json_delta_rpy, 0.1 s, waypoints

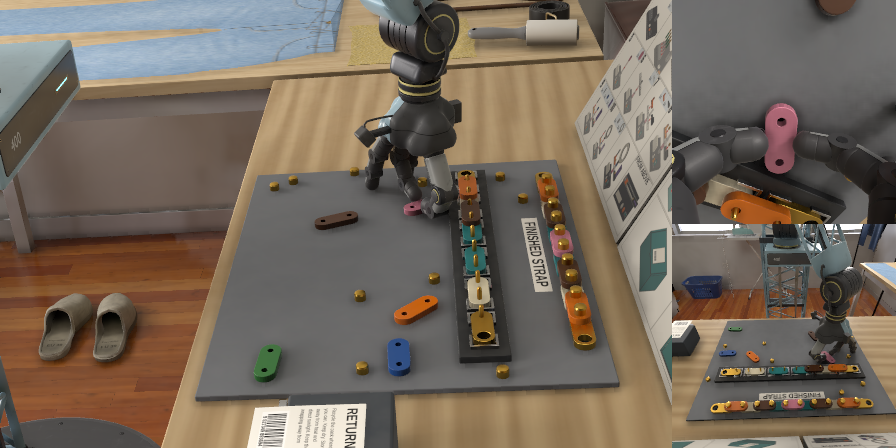R 683 133 777, -4 6 -100, -48 87 7, 18, tips 0 -25 157, 30 100 173, 0 17 160, -30 101 173. Camera 714 -1305 1512, -10 88 -47, 99 6 -9

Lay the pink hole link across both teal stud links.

{"arm": {"position": {"x": 0.6, "y": -0.5, "z": 3.3}, "rotation": {"roll": -0.1, "pitch": -0.1, "yaw": 0.1}, "grip": 0.03, "thumb": {"thumb_x": 0.0, "thumb_y": 5.0, "thumb_z": -2.2}, "index": {"index_x": 0.0, "index_y": -5.6, "index_z": 2.7}, "middle": {"middle_x": 0.0, "middle_y": -7.8, "middle_z": -3.3}, "ring": {"ring_x": 0.0, "ring_y": -4.9, "ring_z": 2.4}}}
